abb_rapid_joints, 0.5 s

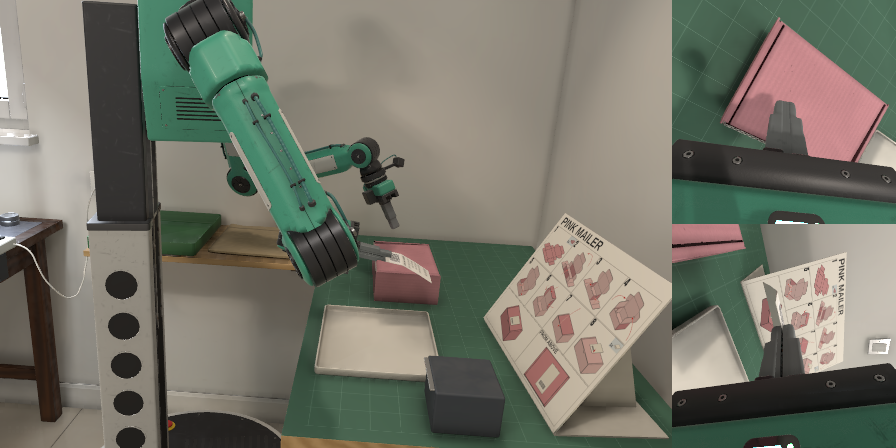R joints 31 27 -99 108 -50 -102 14, 447 -99 150, 96 -20 -18, 17 -3 98, 0. L joints 8 21 -26 113 17 -83 45, 533 166 145, 43 -14 -89, 16 -96 23, 0. Torso joints 795. Base. Camera 134 -1263 577, 16 94 -29, 99 -15 5
T_ROB_R: MoveAbsJ [30.8,27.4,-99.0,108.5,-50.0,-101.8,14.2], vmax, fine, tool0;
T_ROB_R: g_MoveTo 0.0;
T_ROB_L: MoveAbsJ [8.3,21.0,-26.3,113.0,17.1,-83.4,45.3], vmax, fine, tool0;
T_ROB_L: g_MoveTo 0.0;
Set_torso [795.0];
Set_base [0.0,0.0,0.0];

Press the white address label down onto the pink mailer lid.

T_ROB_R: MoveAbsJ [32.0,10.5,-96.4,93.9,-47.1,-100.8,11.1], vmax, fine, tool0;
T_ROB_R: g_MoveTo 0.1;
T_ROB_L: MoveAbsJ [18.7,17.2,-26.7,101.7,25.1,-92.2,41.5], vmax, fine, tool0;
Set_base [0.1,0.0,0.0];
